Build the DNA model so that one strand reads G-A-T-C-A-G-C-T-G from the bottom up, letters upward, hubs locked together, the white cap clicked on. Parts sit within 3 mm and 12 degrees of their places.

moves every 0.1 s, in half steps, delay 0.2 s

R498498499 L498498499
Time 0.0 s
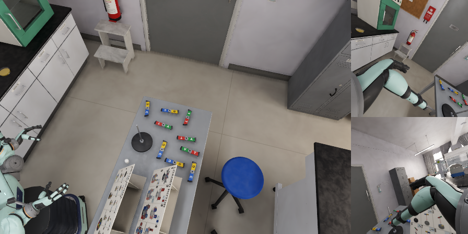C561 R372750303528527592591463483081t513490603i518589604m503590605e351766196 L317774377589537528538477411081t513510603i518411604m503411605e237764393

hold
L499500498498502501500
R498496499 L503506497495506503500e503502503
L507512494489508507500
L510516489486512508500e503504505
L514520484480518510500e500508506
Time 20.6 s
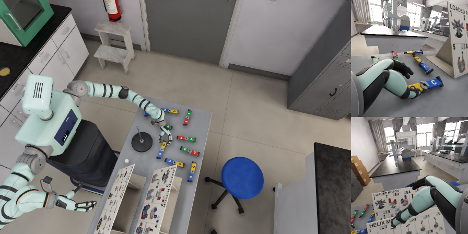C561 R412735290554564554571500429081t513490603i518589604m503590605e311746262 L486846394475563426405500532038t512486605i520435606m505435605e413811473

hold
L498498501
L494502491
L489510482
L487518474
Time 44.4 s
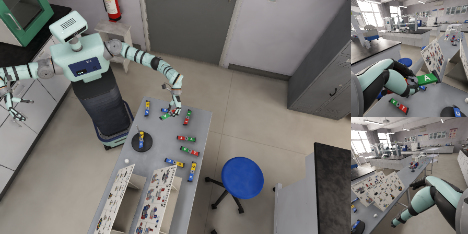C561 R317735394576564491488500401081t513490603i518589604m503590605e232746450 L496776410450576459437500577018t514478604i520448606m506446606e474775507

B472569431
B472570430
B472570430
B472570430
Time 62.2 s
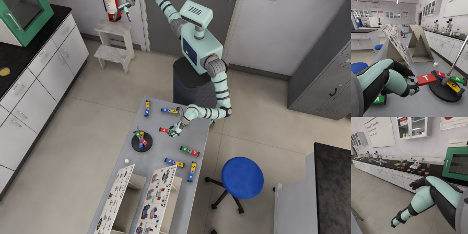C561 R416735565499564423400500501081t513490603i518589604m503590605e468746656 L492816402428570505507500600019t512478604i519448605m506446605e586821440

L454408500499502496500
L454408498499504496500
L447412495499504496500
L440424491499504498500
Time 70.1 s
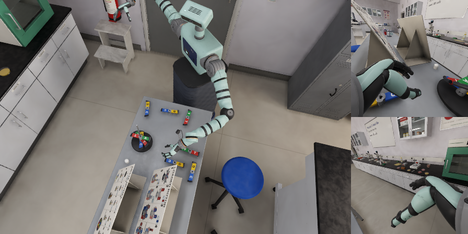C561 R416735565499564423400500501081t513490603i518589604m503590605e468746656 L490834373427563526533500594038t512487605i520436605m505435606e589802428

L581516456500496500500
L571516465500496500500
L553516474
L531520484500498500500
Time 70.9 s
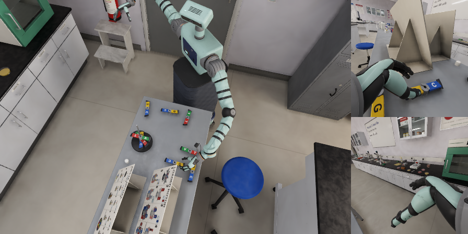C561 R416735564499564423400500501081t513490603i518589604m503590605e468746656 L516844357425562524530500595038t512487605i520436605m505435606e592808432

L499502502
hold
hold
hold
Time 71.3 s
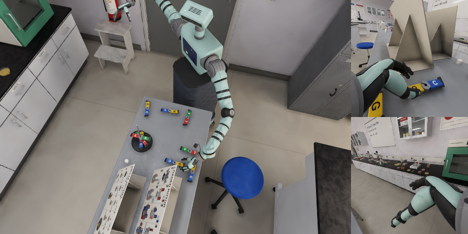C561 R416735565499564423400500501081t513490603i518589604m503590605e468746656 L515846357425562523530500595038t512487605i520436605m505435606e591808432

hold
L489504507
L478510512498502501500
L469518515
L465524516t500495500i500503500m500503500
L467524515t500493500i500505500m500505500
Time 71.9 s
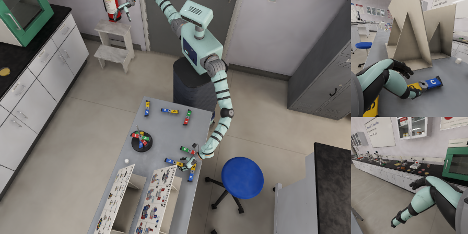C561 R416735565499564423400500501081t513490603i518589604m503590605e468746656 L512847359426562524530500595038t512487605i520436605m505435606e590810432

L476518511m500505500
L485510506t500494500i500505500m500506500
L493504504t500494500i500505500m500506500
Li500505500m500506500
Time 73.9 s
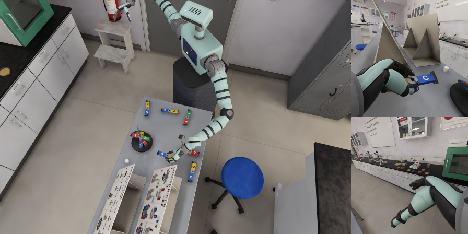C561 R416735565499564423400500501081t513490603i518589604m503590605e468746656 L490835368423561519524500597019t513476604i520445605m505444606e588803428

L439416529501484502500i499505498
L440414524500482500500
L444412521500482500500
L445410521499482498500
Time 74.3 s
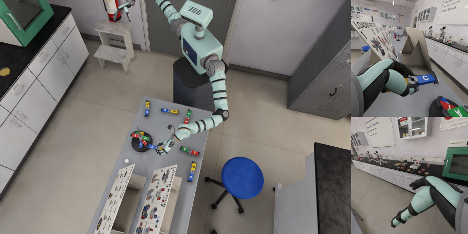C561 R416735565499564423400500501081t513490603i518589604m503590605e468746656 L475818375421560510513500599019t513476604i520445605m505444606e579805427

L446408523499482496500
L447410525501482496500
L442416532500482494500
L438422541500484494500
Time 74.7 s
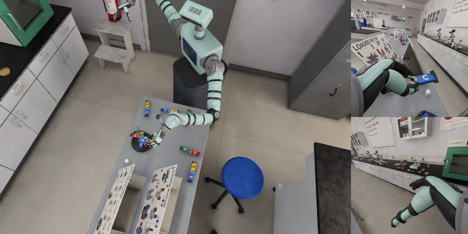C561 R416735565499564423400500501081t513490603i518589604m503590605e468746656 L463799379421561499499500600019t513476604i520445605m505444606e563802424

L435434550500484494500
L434444555500484494500
L440456555500488494500e414468527
L451470550501490496500e432472526
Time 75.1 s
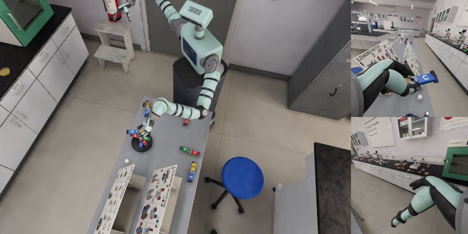C561 R416735565499564423400500501081t513490603i518589604m503590605e468746656 L447782388425566488484500599019t513476604i520445605m505444606e536793428

L465480538499492498500t500491498i500504499
L476486527499496498500t500493498i500503499m500505498
L490494515
hold
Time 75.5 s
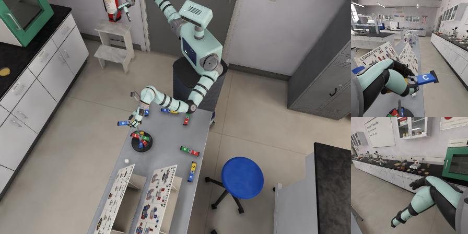C561 R415735565499564423400500501081t513490603i518589604m503590605e468746656 L437776397428568483478500597019t513476604i520445605m505444606e526789432

hold
hold
hold
hold
L504498499
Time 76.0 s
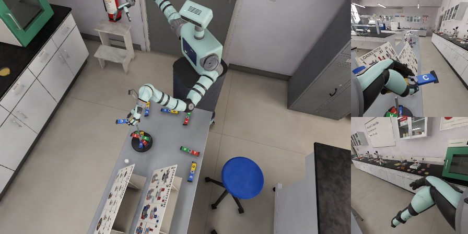C561 R415735565499564423400500501081t513490603i518589604m503590605e468746656 L436776399429568483477500597019t512477604i520445605m506444605e524788433

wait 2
B500499501
B501491509
B502478523
B503463538
B504452549
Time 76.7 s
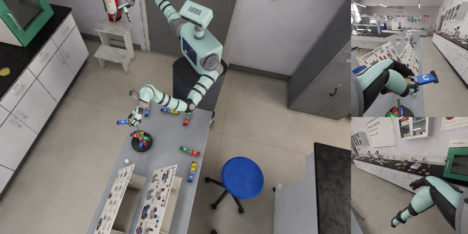C561 R414735562502565424400500497081t513490603i518589604m503590605e462746657 L440777397429568481474500597019t512477604i520445605m506444605e525789436

B505446555
B505446556
B505452550
B504463539
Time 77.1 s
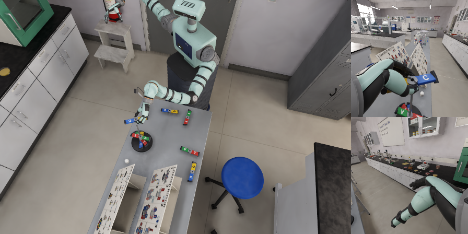C561 R400736562513564424401500484081t513490603i518589604m503590605e441747659 L449776402433568471461501592019t512477604i520445605m506444605e529788448

B502476525
hold
hold
hold
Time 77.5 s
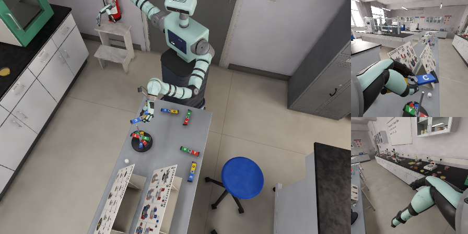C561 R391736557521564426404500474081t513490603i518589604m503590605e419745659 L456776403436568465452501588019t512477604i520445605m506444605e533789459

hold
hold
hold
hold
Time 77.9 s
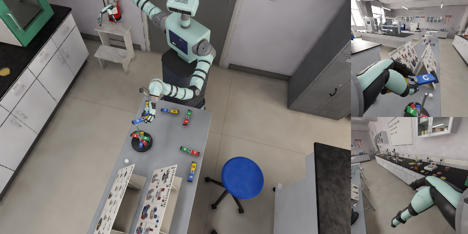C561 R393735556520564426404500474081t513490603i518589604m503590605e418746659 L457776402436568465452500588019t512477604i520445605m506444605e532789459

Lt502492499m499505498
hold
hold
L502506499
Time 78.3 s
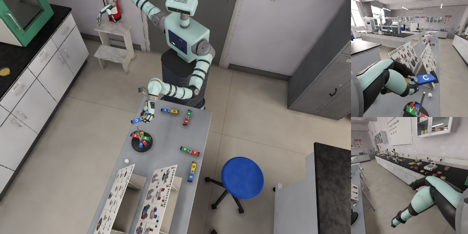C561 R392736557520564426404500474081t513490603i518589604m503590605e418746659 L456776403436568465452500588020t513477604i520445605m505444605e532789459

L499516498
L499522496
L499520496500498500500t500492498i500503500
L501514498
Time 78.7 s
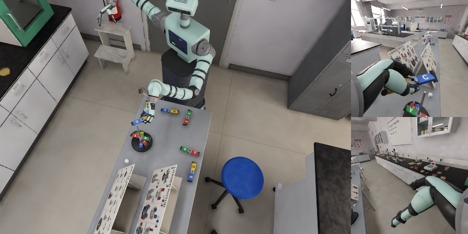C561 R392735557520564426404500474081t513490603i518589604m503590605e418746659 L456779402436568465452500588020t513477605i520445605m505444605e533789460

L502508499
L502504501
L502502501
hold
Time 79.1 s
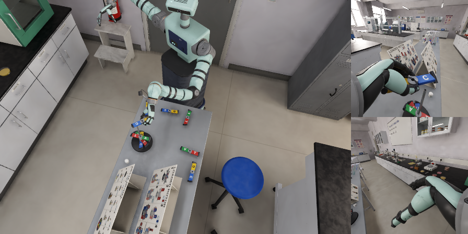C561 R392735557520564426404500474081t513490603i518589604m503590605e418746659 L456782401436568464451500587019t513477605i521445605m505444605e533791460

hold
hold
L493498498500502500500t499492498
L481498497499504502500
L470500496497508505500
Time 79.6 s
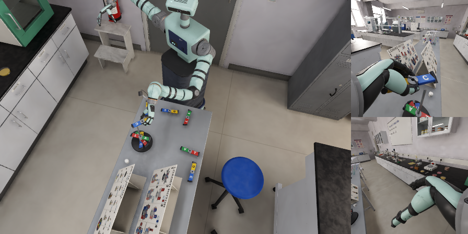C561 R392735557520564426404500474081t513490603i518589604m503590605e418746659 L455783401436568464451500587019t513477605i521445605m505444605e533791460

L465504493495510505500
L474508495497510505500t500491498
L485510498499506504500t500490497i499504498m500506498
L496508499499504502500t500489497
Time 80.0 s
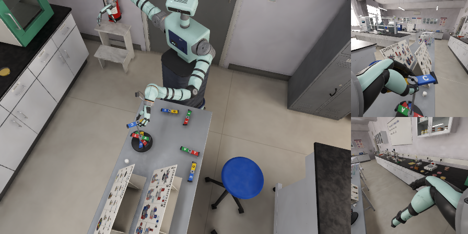C561 R392736557520564426404500474081t513490603i518589604m503590605e418746659 L447785400432566467457501590019t512476605i521445605m505444605e530790461

L500506500i499504499
L502506501t501490497
L504506501
L504506501
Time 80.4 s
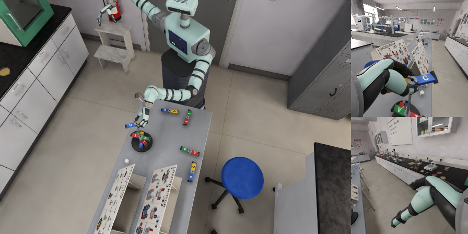C561 R392735557520564426404500474081t513490603i518589604m503590605e418746659 L446787400431565468459501591019t512476605i520445605m505444605e530790461

L502506501
L502504501
hold
hold
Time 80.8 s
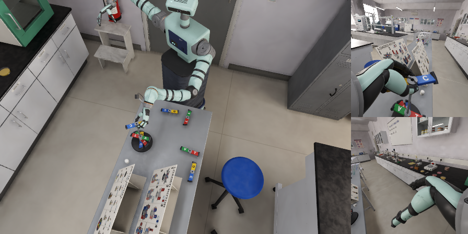C561 R392735557520564426404500474081t513490603i518589604m503590605e418746659 L446789400431565468459501591019t512476604i520445605m505444605e531791461

hold
L502508501
L502522501500498500500e504506501
L502538501
L504554501500498500500
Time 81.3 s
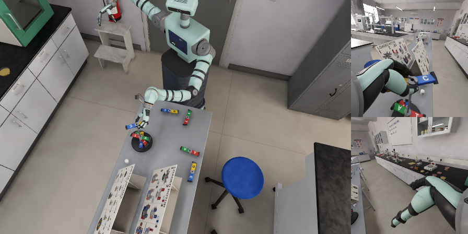C561 R392735557520564426404500474081t513490603i518589604m503590605e418746659 L446791400431565468459501591019t512476604i520445605m505444605e531792461

L504570501500496500500
L502578501500496500500
L502580501500496500500e505528511
L504580501e505524511
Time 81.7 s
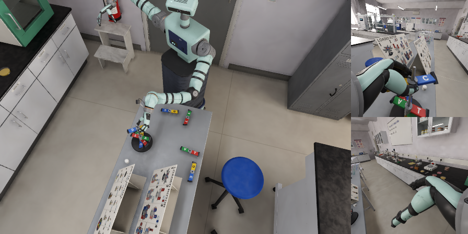C561 R392735557520564426404500474081t513490603i518589604m503590605e418746659 L446804400432565466456501590019t512476604i520445605m505444605e532797463

L504572501500498500500e501522512
L503560503500498500500e497518513
L503544503501498502500i499505498e494514510
L502530501e498508507
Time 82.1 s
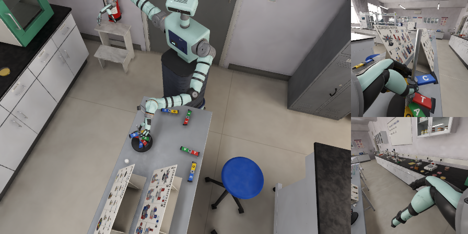C561 R392735557520564426404500474081t513490603i518589604m503590605e418746659 L446822400433565465455501589019t512476604i520445605m505444605e533803465

L504516501500508500500
L504506501500514500500t501490498
L504500501500504500500
L504500501500492500500
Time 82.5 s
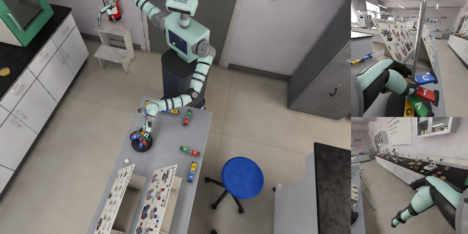C561 R392736557520564426404500474081t513490603i518589604m503590605e418746659 L446828400431565467458501591019t512476604i520445605m505444605e534805466

L502498501500492500500
hold
L502498501
hold
